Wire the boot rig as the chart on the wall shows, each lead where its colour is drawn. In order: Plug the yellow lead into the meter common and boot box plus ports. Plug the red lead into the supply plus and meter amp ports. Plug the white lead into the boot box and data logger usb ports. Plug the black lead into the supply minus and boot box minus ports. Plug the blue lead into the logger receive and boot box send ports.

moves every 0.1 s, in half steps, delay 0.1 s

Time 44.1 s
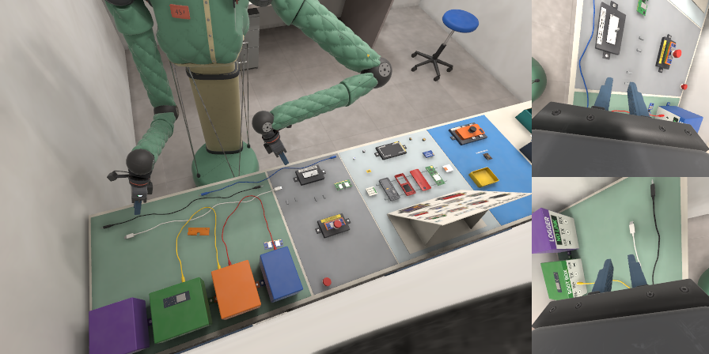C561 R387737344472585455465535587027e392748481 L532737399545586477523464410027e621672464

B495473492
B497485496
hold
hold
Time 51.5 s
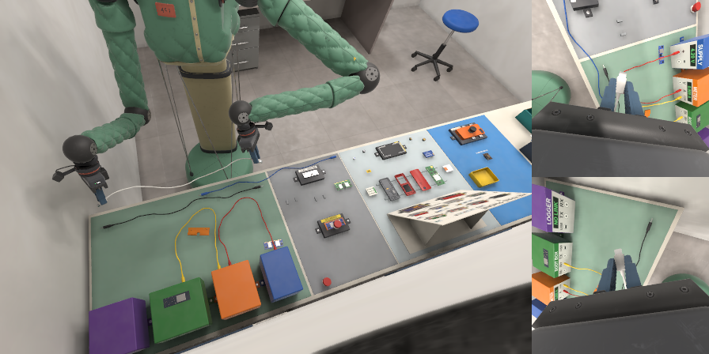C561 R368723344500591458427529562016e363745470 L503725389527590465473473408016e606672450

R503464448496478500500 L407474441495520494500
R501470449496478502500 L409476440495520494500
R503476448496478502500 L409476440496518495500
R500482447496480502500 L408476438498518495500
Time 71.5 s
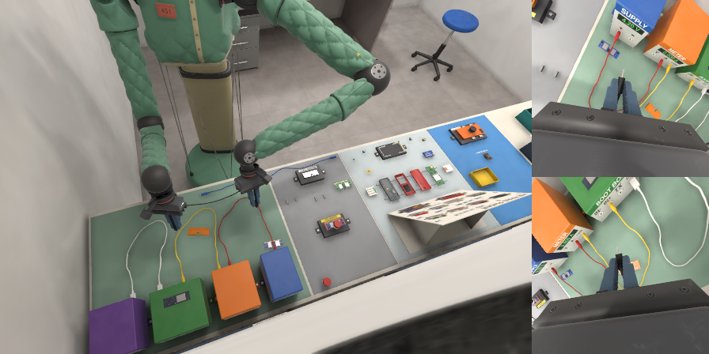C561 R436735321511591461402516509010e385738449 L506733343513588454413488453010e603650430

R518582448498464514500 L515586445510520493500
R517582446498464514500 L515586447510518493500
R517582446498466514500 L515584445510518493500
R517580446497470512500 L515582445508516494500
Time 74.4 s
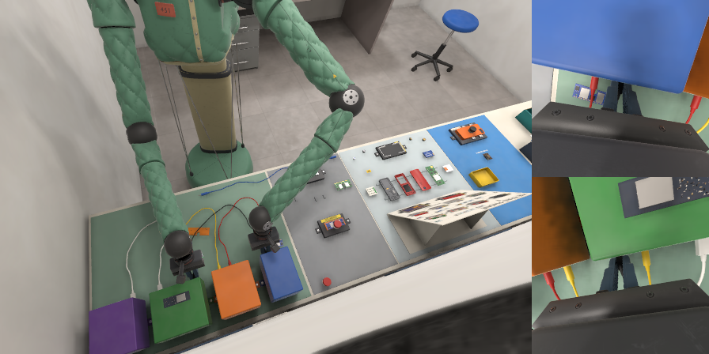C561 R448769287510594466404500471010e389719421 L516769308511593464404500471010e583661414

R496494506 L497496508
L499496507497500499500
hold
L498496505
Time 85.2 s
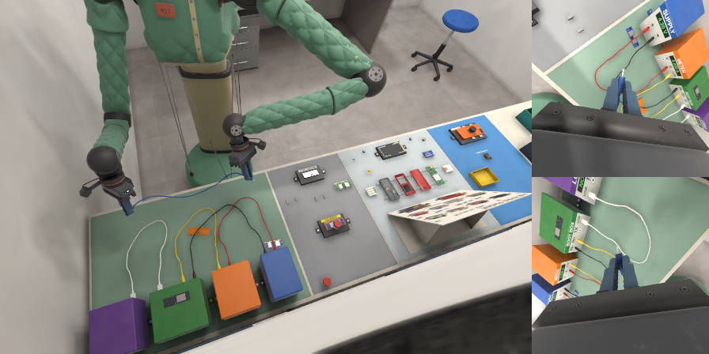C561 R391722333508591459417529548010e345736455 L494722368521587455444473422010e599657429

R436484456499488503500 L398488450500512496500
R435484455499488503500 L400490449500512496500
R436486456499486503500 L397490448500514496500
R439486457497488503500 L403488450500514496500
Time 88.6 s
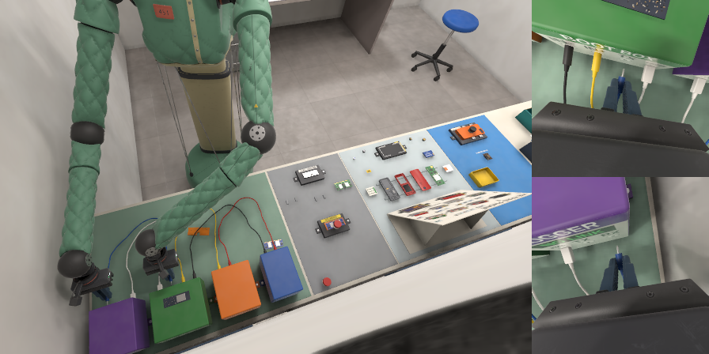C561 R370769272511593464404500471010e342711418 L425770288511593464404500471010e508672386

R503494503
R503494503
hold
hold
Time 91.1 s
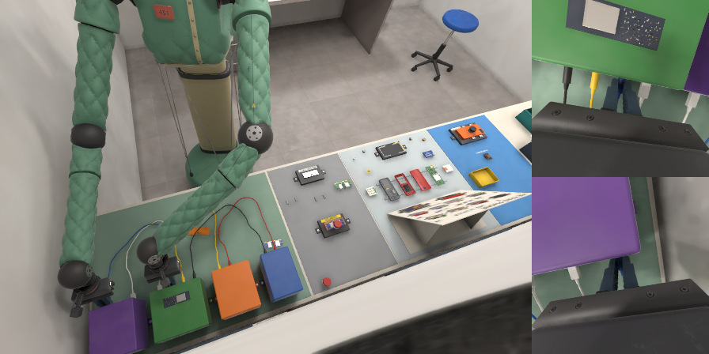C561 R373769265510593465404500471010e347706411 L427769281511593464404500471010e506671385

hold
hold
L502496504
hold
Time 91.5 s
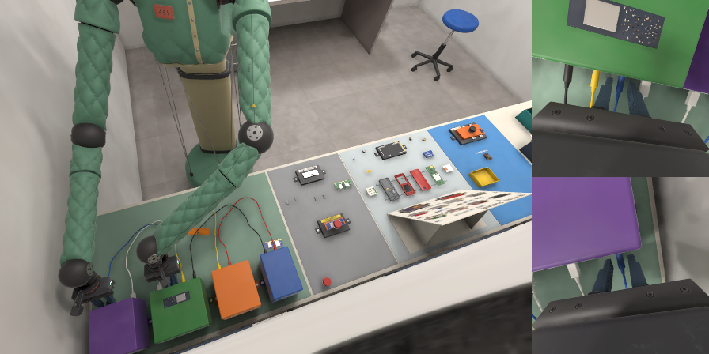C561 R373769265510593465404499471027e347706411 L427769282511593464404500471027e506671386

hold
R501496502
hold
R500492504 L502492505
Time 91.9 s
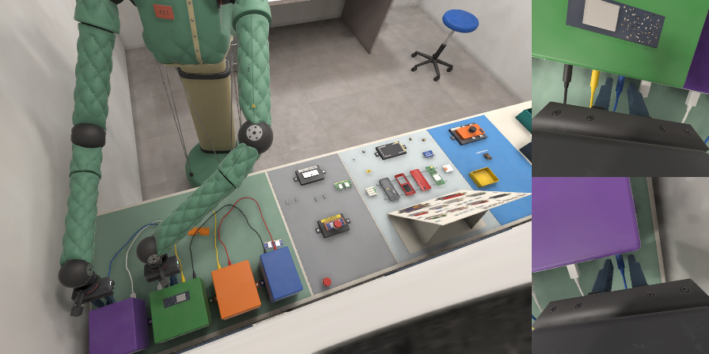C561 R373769265510593465404499471027e347706411 L427769282511593464404500471027e506671386

R501486506 L501486506
R501476513499500498500 L504476514
R504466523499502498500 L508464527499498503500
R507456534498506496533 L521454541497494503533e541498503
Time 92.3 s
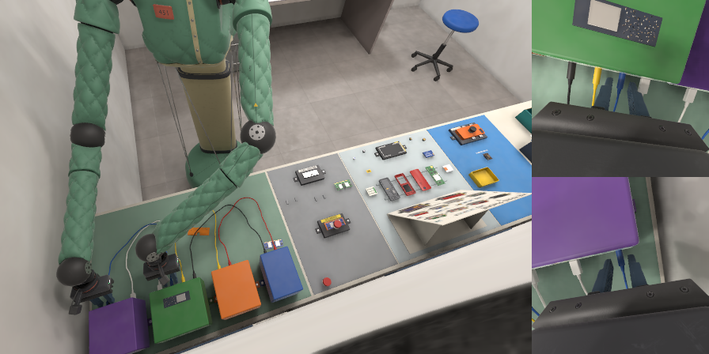C561 R373765267511593464404500472027e345708413 L427765284511593464404500471027e511669385

R515448548498508495500 L533450558495490502500e561498509
R520446559497512493500 L544450568493488503500
R524448566494514492500 L549450574492486506500
R527450569494514492500e486530542 L552452575492486506500
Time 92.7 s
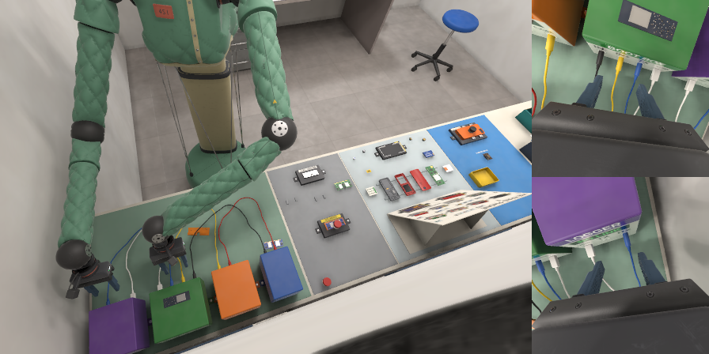C561 R376755279512591461402504479060e339715424 L435755297511591460407495463060e530666388

R527450569496514491500 L554452576494484505500
R525454564496514491500 L551456569493486503500
R524460557496512491500 L545462561495488502500
R519468546497510493500 L536470550495490502500
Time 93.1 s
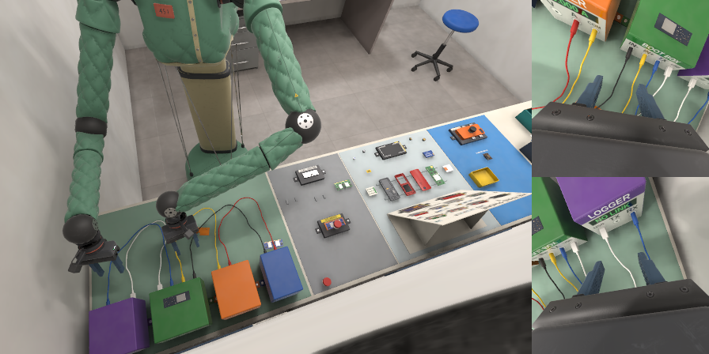C561 R381745292513589456401510489060e335722435 L446746312513589456411490455060e548664393

R514478531498506496500 L524478533496492502500
R508486518499504498500 L514488520
hold
L502498504
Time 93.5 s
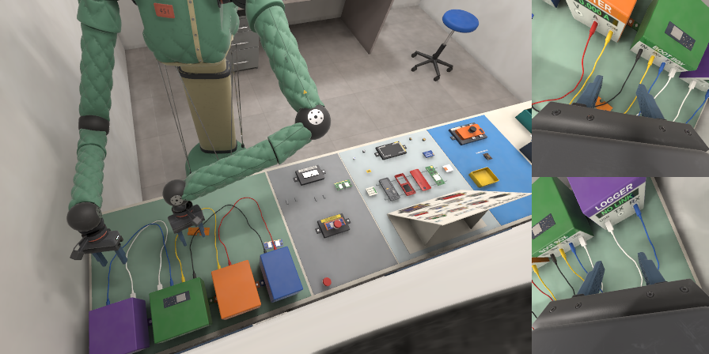C561 R383743296514588455401512493060e335724438 L449743316513588455413489452060e553663395

hold
hold
hold
hold
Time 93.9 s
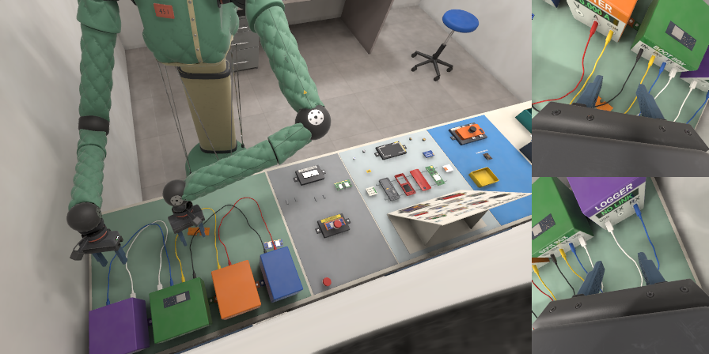C561 R383743296514588455401512492060e335724438 L449743316514588455413489452060e553663395

hold
hold
hold
hold
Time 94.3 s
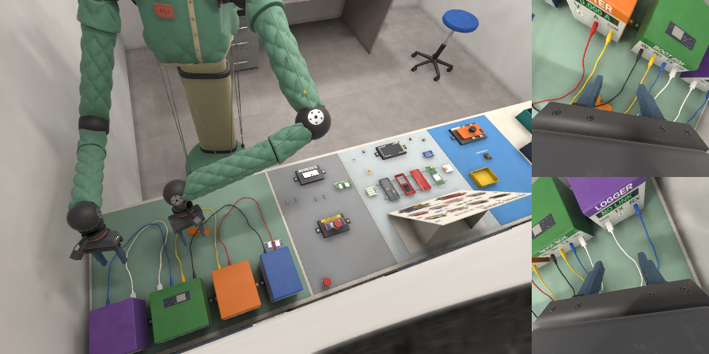C561 R383743296514588455401512492060e335724438 L449743316514588455413489452060e553663395

hold
hold
hold
hold
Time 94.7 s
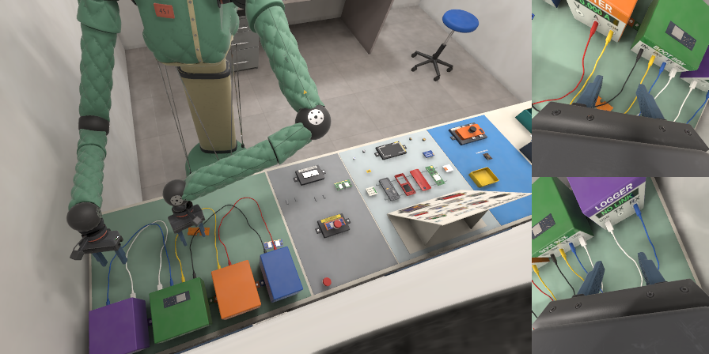C561 R383743296514588455401512492060e335724438 L449743316514588455413489452060e553663395

done
